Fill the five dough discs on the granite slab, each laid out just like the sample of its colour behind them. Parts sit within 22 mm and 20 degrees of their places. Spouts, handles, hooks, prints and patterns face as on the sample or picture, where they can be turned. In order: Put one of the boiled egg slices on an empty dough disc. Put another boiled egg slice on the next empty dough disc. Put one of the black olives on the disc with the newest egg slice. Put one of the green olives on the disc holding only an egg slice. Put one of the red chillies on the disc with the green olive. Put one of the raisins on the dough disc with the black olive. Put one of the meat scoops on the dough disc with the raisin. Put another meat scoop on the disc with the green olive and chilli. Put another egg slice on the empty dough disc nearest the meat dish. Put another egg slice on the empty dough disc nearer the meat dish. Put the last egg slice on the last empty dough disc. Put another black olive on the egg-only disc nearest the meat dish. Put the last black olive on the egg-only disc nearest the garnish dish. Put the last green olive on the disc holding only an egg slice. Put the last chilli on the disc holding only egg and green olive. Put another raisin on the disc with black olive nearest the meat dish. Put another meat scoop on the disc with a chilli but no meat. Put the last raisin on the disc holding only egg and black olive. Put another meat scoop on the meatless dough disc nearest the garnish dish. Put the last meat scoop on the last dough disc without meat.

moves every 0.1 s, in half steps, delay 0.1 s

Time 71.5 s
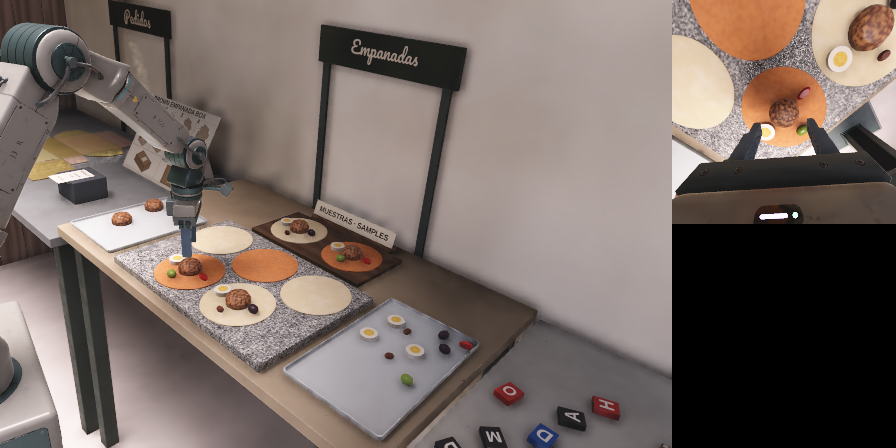C525 R428643517500600500512500401064e394534454

R502496499
R500498500
hold
hold
hold
B500500499
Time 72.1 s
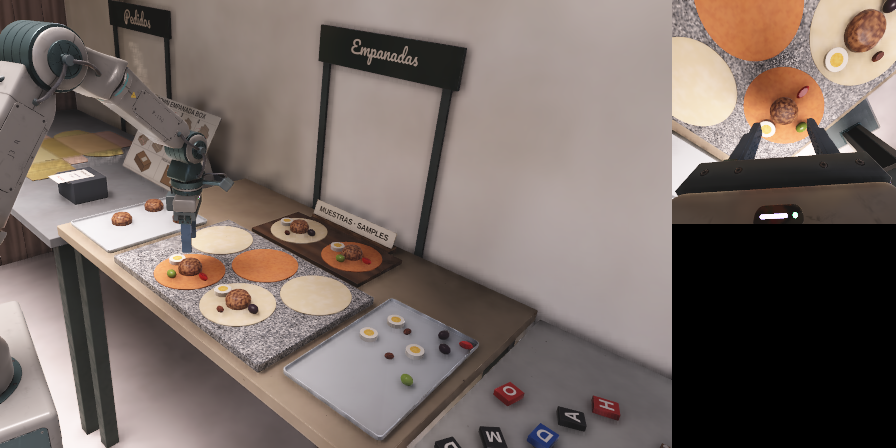C525 R429642517500600500512500401064e393534454

B500500490
B500500476
R504500499 B500500465
B500500470
B502500488
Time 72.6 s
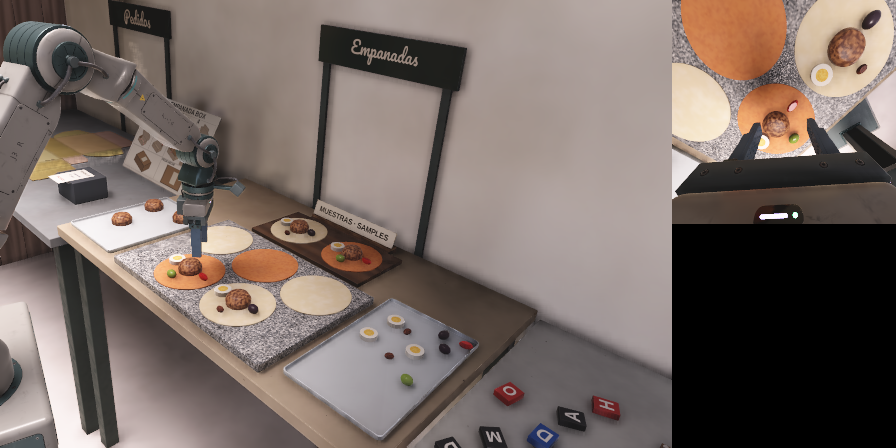C525 R439642511500600500504500400064e398534451

R496500501 B509500506
B522500519
B535501527
R503502503 B547502534
R499500503 B555502538
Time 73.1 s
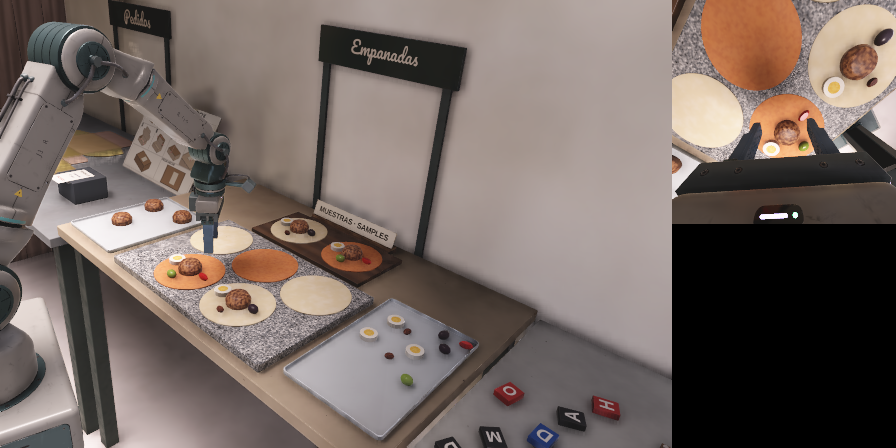C525 R442642524500600500511500401064e406534461

B561502540
B563502541
B561502542
B556502539
B548502533
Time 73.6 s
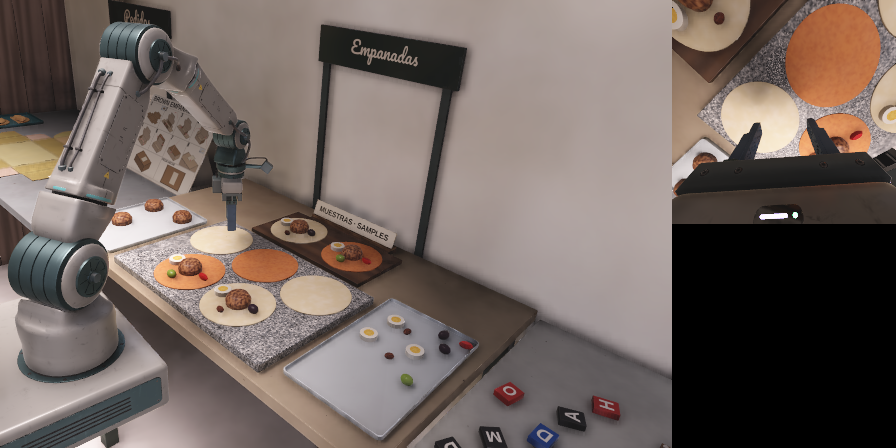C525 R447642555500600500526500403064e421534487

R499500498 B538501525
B525501516
R501498497 B511501507
hold
hold
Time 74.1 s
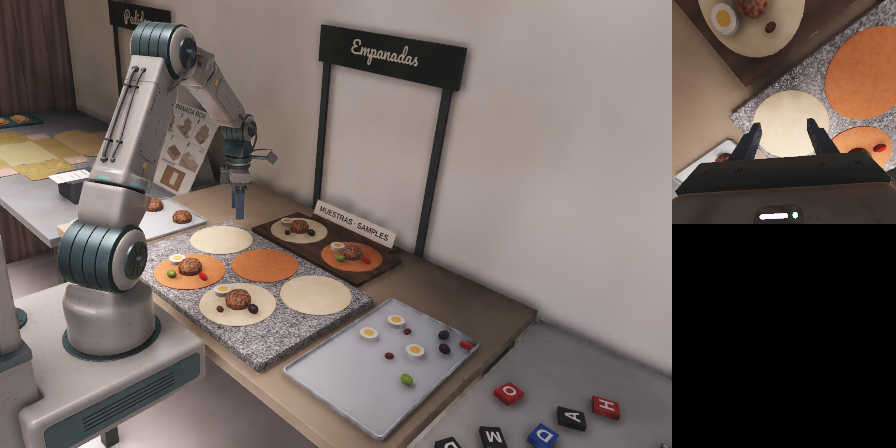C525 R448642566500600500531500405064e426534497

hold
hold
hold
R503500497500500500486 B500500500
R510500492500502500500
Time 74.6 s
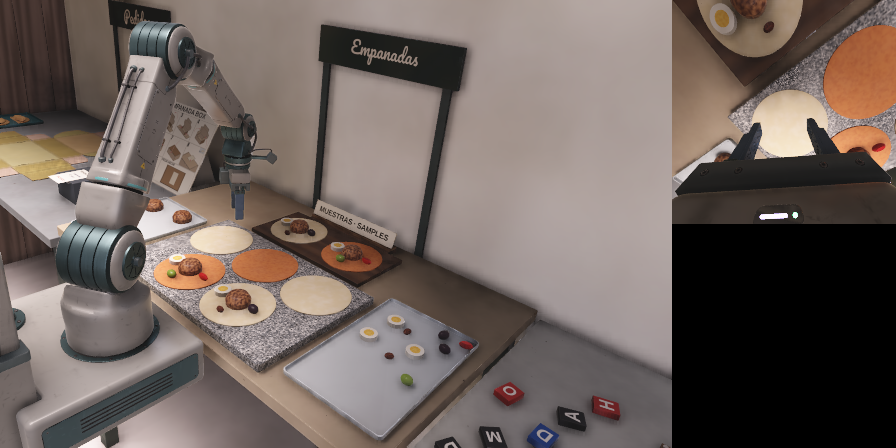C525 R448642565500600500531500405063e426534497

R523502481500504500500
R538502469500506500500
R558504454500510500500
R573506442500510500500
R581508435500510500500
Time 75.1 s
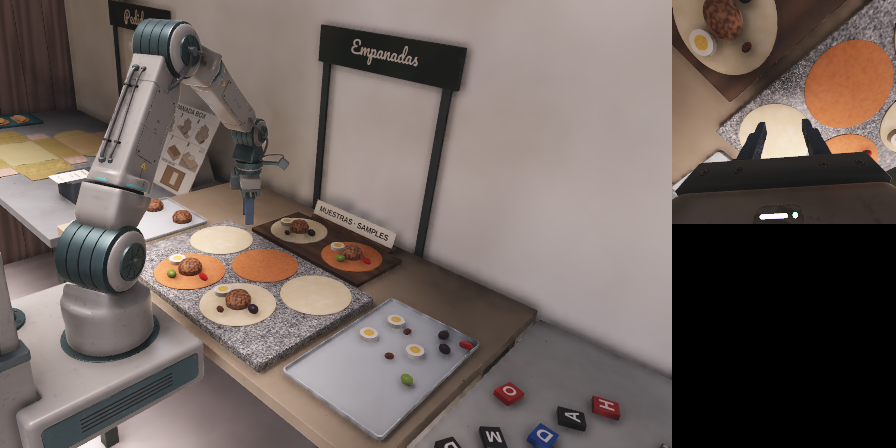C525 R460643556500600500524500403050e430532493

R583510434500510500500
R583510434500510500500
R585510434498510501500
R584510432498510501500
R584510432500510500500
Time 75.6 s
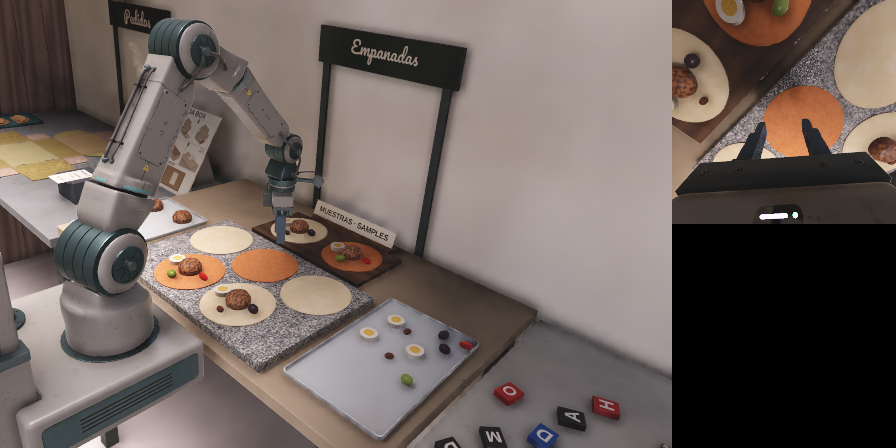C525 R483646538500600500515500401050e440531487

R585510434500510500500
R585510434500510500500
R583512434500510500500
R583510434499510498500
R582510432499510498500
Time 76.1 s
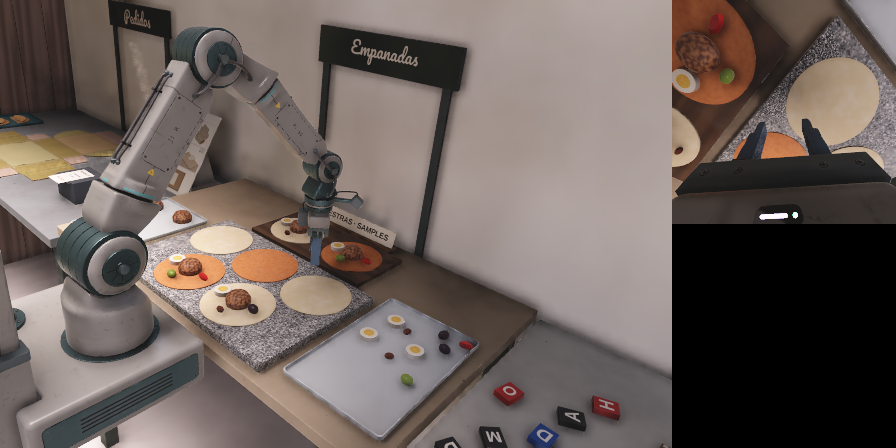C525 R506649520500600500506500400050e451534482

R584510432500510500500
R585510434500512500500
R585510434500512500500
R583510434500510500500
R582510432500510500500
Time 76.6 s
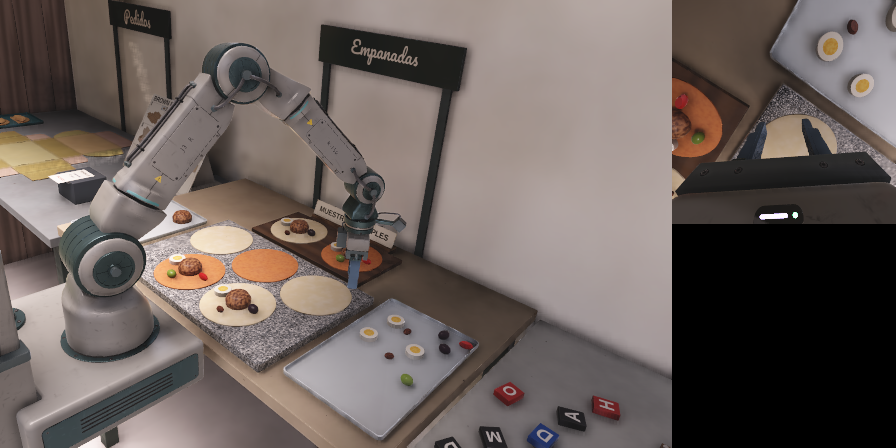C525 R529652502499600500496500400050e464539478

R581510435499510498500
R576508439499510498500
R563506450500508500500
R548504462500508500500
R529502479
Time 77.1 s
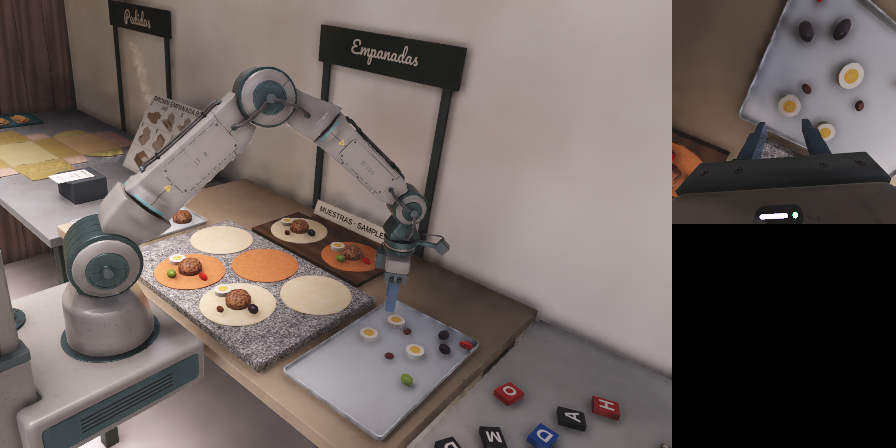C525 R547654487499600500487500401050e476547473

R514500491
hold
R499502498500502500500
hold
R500500500
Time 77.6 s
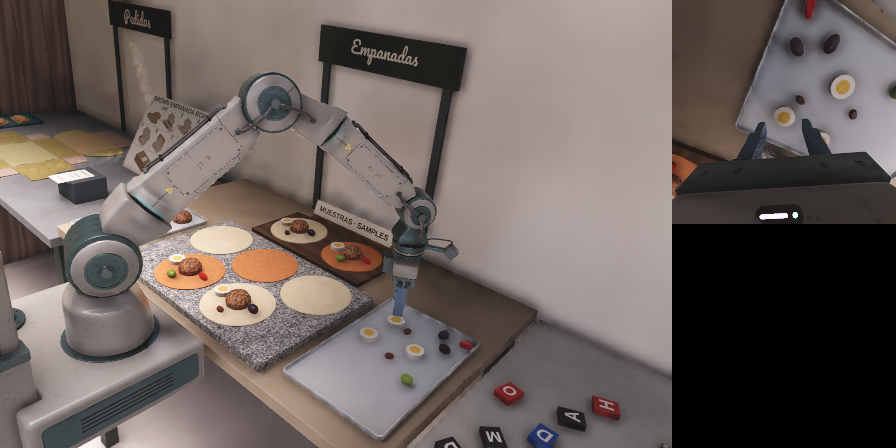C525 R549654486500600500486500401050e477547472

hold
R500508500
R497518499
R497530499
R499534498500500500497
R500534500500500500496
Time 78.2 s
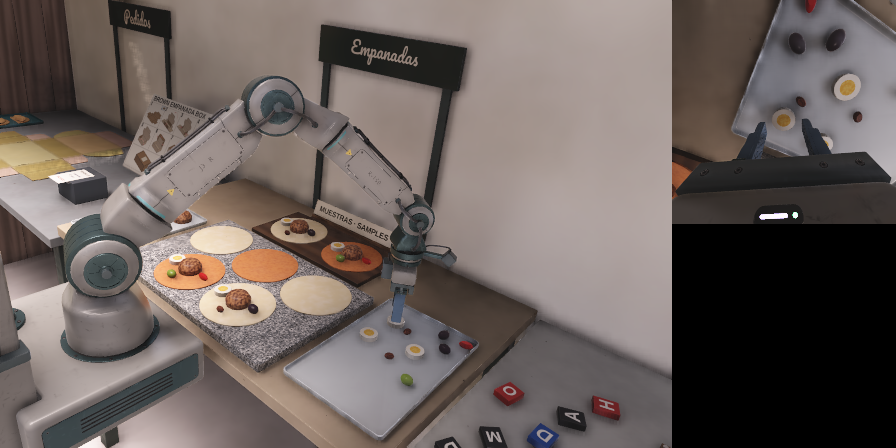C525 R549659485500600500486500401049e479550473

R500528500
R500518500501500497497
R500510500
R498504501500500500500
hold
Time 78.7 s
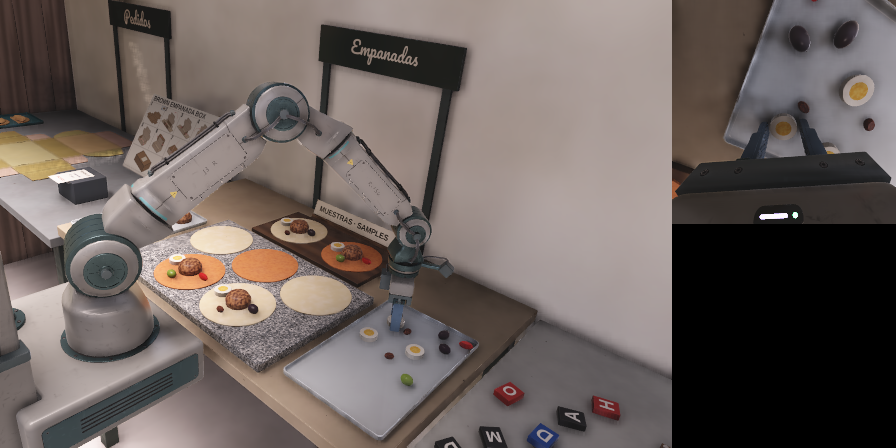C525 R548664486500600500486500401043e480552473

hold
R500500500500500500497
R500500500500500500496
hold
R500498500500500500497
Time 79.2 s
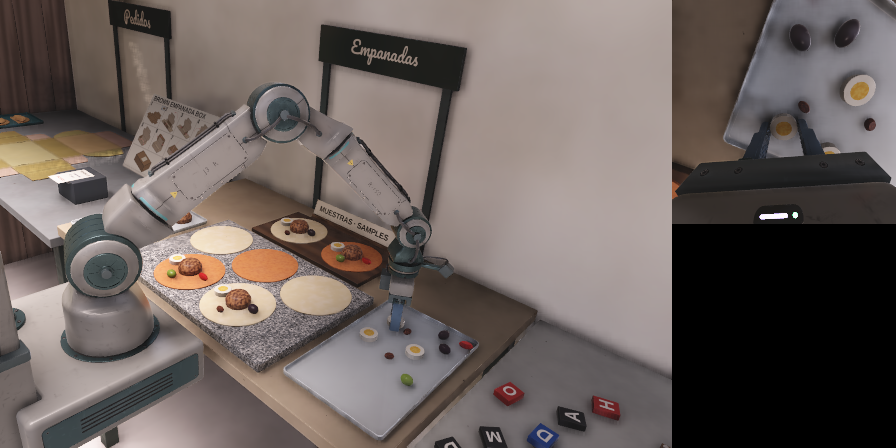C525 R548664486500600500486500401039e481552473

hold
R500500500500500500497
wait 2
R500498500500500500496
R500492500500500500508
R500482500
